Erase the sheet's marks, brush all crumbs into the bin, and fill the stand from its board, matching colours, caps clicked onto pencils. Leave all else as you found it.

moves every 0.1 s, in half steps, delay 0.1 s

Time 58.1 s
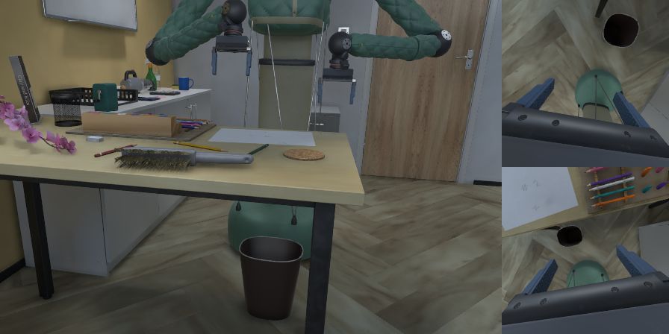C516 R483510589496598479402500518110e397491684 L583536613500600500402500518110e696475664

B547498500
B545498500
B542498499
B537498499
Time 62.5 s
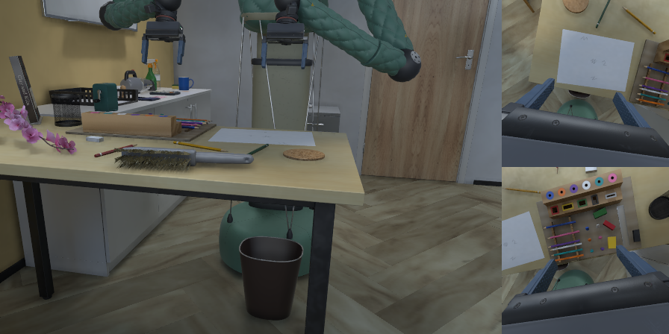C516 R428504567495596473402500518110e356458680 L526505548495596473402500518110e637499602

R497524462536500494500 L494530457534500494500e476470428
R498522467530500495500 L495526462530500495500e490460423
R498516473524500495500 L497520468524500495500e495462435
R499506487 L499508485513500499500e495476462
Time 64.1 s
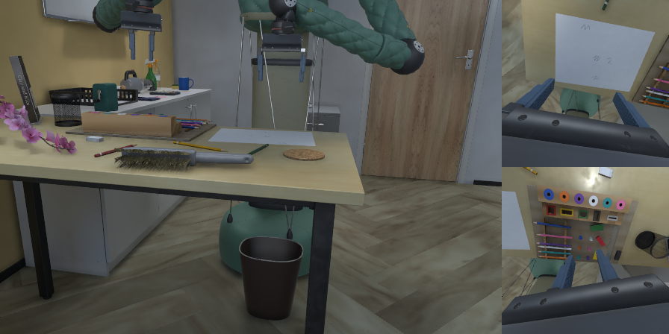C516 R417497540493600502404494472040e360456646 L524512537500600500402500518110e635491588

R455516413508432508500
R459548424510440509500
R465570432508448508500
R469584441507454506500
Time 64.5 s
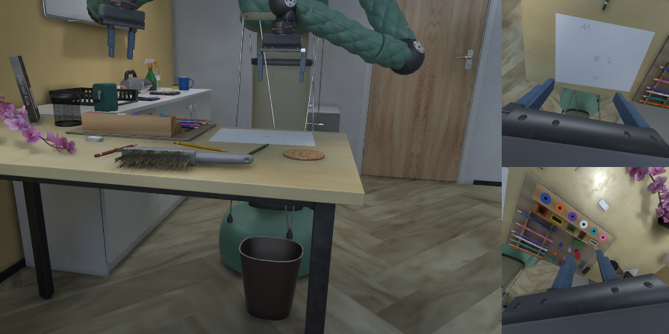C516 R408502523486599505426493433040e363453634 L524512537500600500402500518110e635491588

R471590448507458506500
R474594453507462506500
R476598453507462506500
R476596453507464504500 L501498502
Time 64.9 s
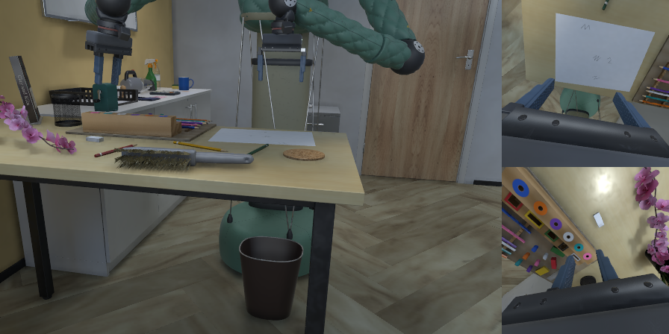C516 R402521511481598506449495414040e369456626 L524512537500600500402500518110e635491588

R478592456507464504500
R480580462507470504500
R486562472505476503500
R493534486
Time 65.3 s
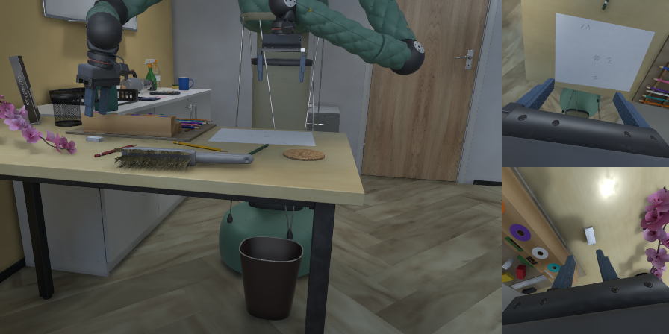C516 R397537503478597507469500405040e375458619 L524512537500600500402500518110e635491588

R499514498500494502500
hold
hold
hold
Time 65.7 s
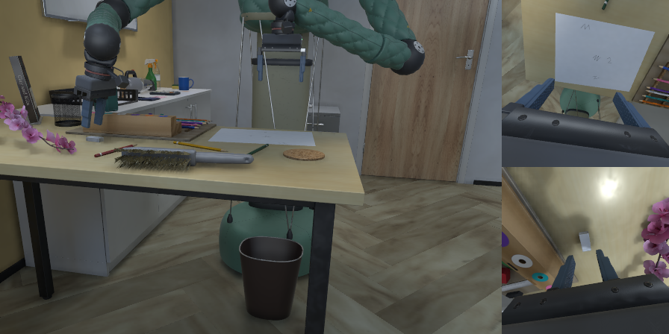C516 R396542501476597506475500403040e377459617 L524512538500600500402500518110e635491588

hold
R504496501
hold
hold
hold
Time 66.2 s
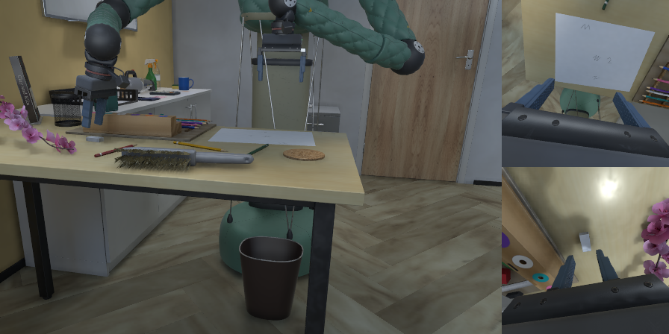C516 R396542501476597506475500403040e377459617 L524512538500600500402500518110e635491588

R504514499500508500500
R506532493500512500500
R505540495500510500500
R502532499
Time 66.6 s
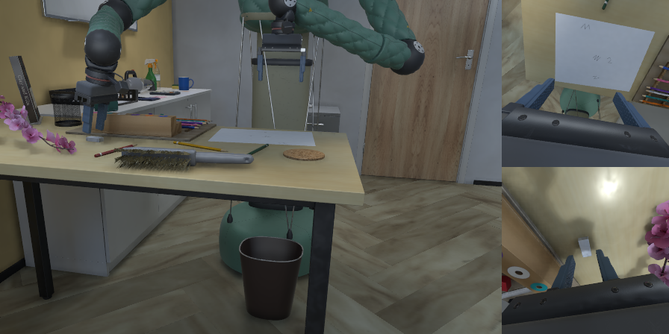C516 R397547500477597508470501405040e379461616 L524512538500600500402500518110e635491588

R501518502
hold
hold
R502496500500500500460
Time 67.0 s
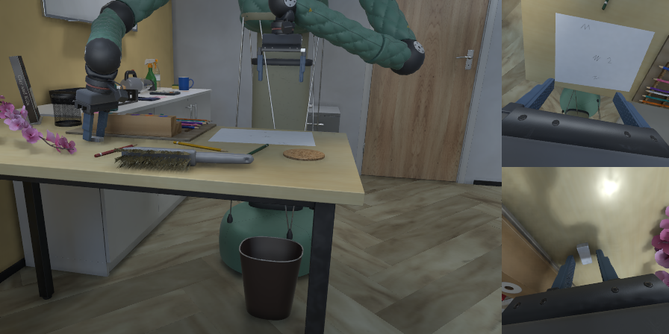C516 R397551500477597508468500405040e381463615 L524512538500600500402500518110e635491588

R502496500
hold
hold
hold
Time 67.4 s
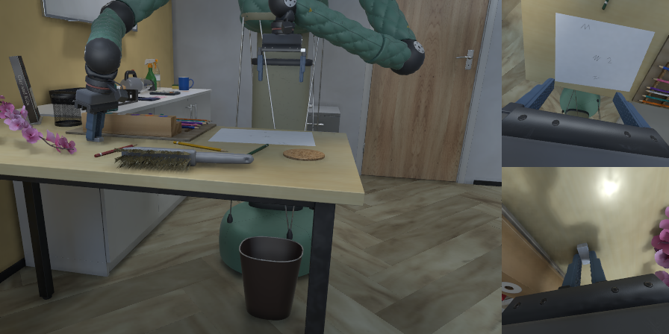C516 R397551500477597508468501405016e382463615 L524512538500600500402500518110e635491588

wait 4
R501494502
hold
hold
hold
R501470502
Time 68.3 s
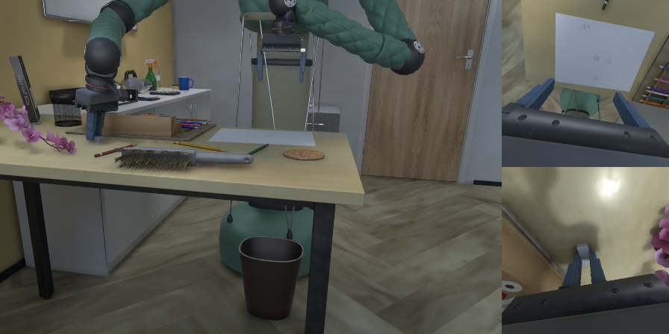C516 R397550500477597508468501405016e381463615 L524512538500600500402500518110e635491588

R507444504500502500500e492482492
R528424513498510500500e486482497
R554426525497520497500e493494502
R575436539497530497500e502508507
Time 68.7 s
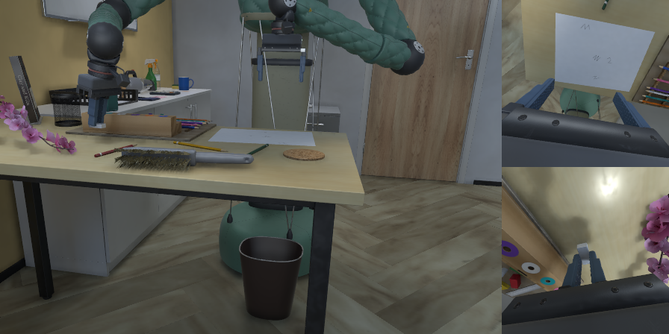C516 R400540501478597508464499407016e378460616 L524512538500600500402500518110e635491588

R586448543497536497500 L502500500498500501494
R594454545497540495500 L494514501489502503500
R594456545499540496500 L484530500477506509500
R596456544499540496500 L471548499464510512500
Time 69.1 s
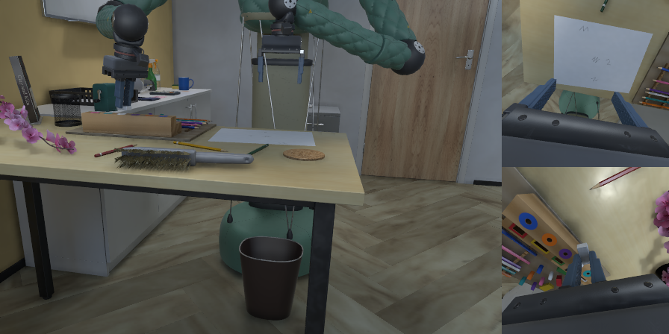C516 R417529510483598510441498419016e377462620 L523514537498600495402499519104e635491589

R596458544499540496500 L466556498455510514500
R599462542499540498500 L461558499451510515500
R601468541499544498500e537532490 L461560499449512516500
R604480537500544498500e530516478 L461558499449512514500
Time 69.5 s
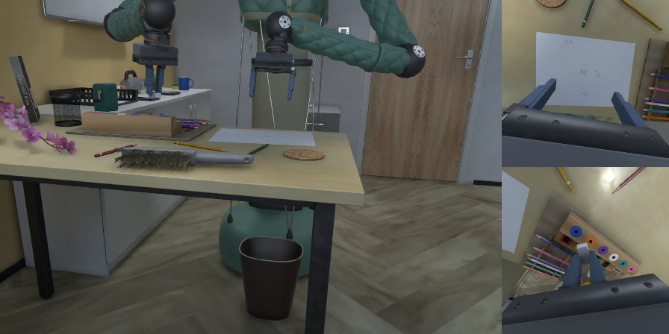C516 R440521519489598513419499442016e383470622 L514527537486591462404497528104e640495598

R607486532501546496500e524502469 L462558497447510514500
R609498526503548497500e531506464 L459564490450508513500
R610510522503550497500e539510464 L460570480456508512500
R611522518502550499500e547518466 L468566472471506508500
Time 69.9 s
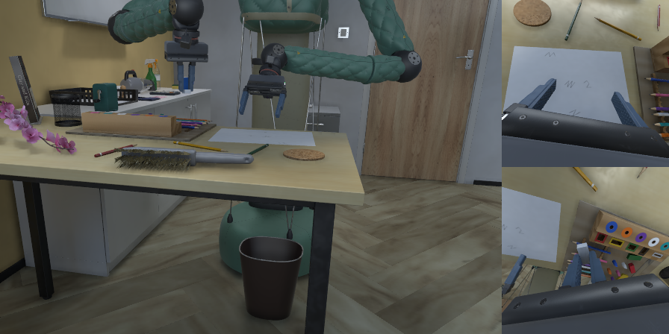C516 R459520524495598517405501468016e386470618 L507539535477575438406499534104e641499605

R608528514502548499500e560532471 L479552466
R604538511504546499500 L490528475
R603544508504546499500 L497508489
R601544506506546499500
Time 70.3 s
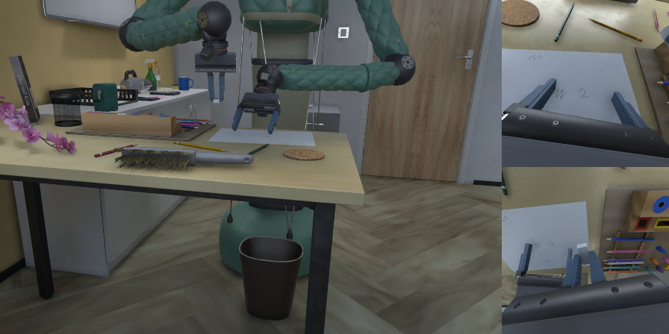C516 R483529527503598520400501506016e402480613 L503548529474568432407500536104e637502607

R597544507506544501500
R587554513504540501500 L501498502
R571564519504530501500
R548566524502518500500
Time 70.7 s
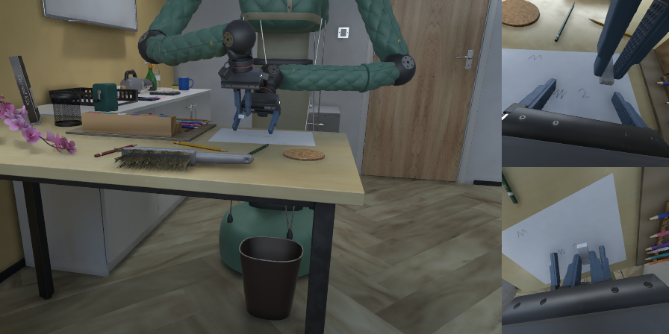C516 R499538528508597523405500531016e414488613 L503548529474568432407500536104e637502607

R523558524
R504534515
R500510508
hold
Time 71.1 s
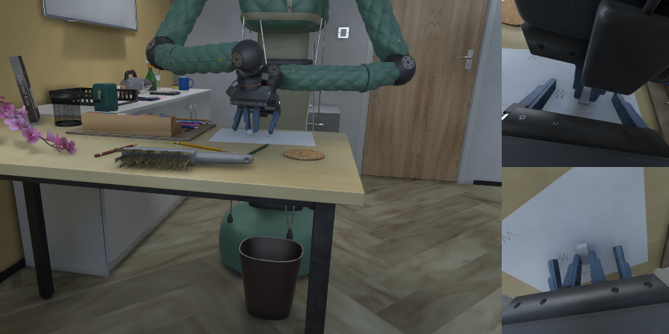C516 R504548532508597523407500536016e419493617 L503548529474568432407500536104e637502607

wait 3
R498498501 L497496503
hold
R498498501
hold
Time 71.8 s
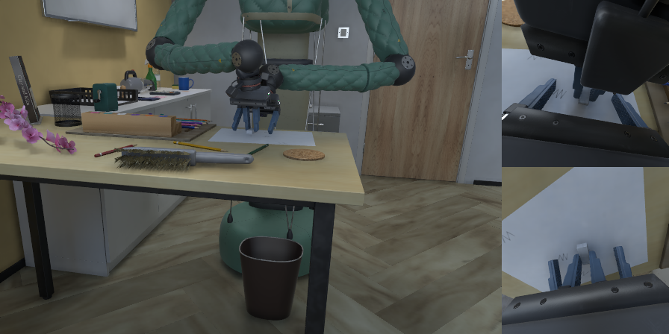C516 R504548532508597523407500536016e419493617 L503548530474568432407500536104e636502607

hold
R502496499 L502508500
R503498495 L502516499498500500506
L502514499
L500506500
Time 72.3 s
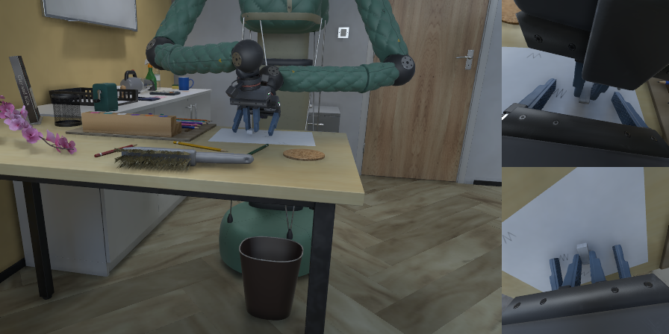C516 R504548531508597523407500536016e420493617 L503550529474568432406500535104e636502608

L500508500
R501498502 L500510500
R500502500 L500516500
R500504500 L500522500e494500492
